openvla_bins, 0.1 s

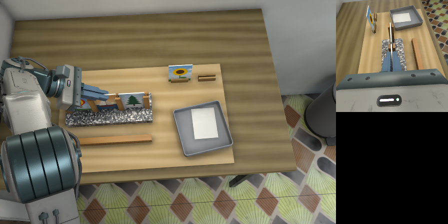R -181 -46 843, 79 17 59, 7 93 -37, 3. Base. Camera 893, 0 -37 -93

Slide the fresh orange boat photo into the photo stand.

128 128 128 128 128 128 97 128 128 128
